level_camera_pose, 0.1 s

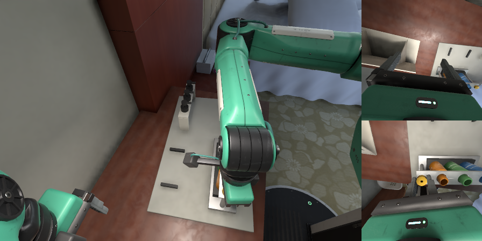R 84 471 148, -1 100 0, 0 0 100, 27. L -191 353 24, 0 100 0, 26 0 97, 110. Camera 1414, -6 78 63, 100 7 0
R521618287499600500500500600027 L452588256500600500526500597110

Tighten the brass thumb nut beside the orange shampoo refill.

R521618287500600499546500589000
